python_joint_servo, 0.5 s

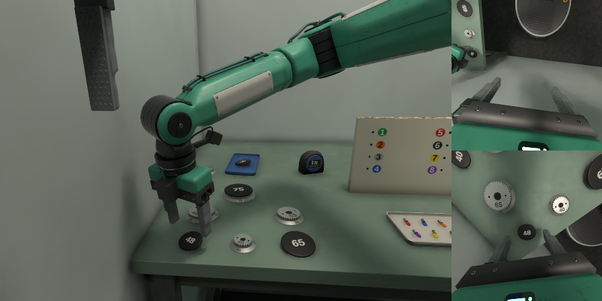R joints 69 64 -90 106 72 -83 -20, 511 -396 49, -7 -14 -99, -91 42 0, 70. L joints 97 8 -82 96 98 -98 89, 494 -85 323, 0 0 -100, 0 100 0, 110. Torso joints 669. Camera 361 69 352, 16 -94 -31, -99 -16 -2
right.servo_j([1.206, 1.110, -1.570, 1.847, 1.264, -1.449, -0.352])
right.gripper.move(0.070)
left.servo_j([1.694, 0.133, -1.438, 1.677, 1.708, -1.706, 1.562])
left.gripper.move(0.110)
torso.move(0.669)

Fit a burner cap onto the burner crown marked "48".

right.servo_j([1.168, 1.089, -1.582, 1.816, 1.227, -1.408, -0.346])
left.servo_j([1.694, 0.133, -1.438, 1.676, 1.708, -1.706, 1.561])
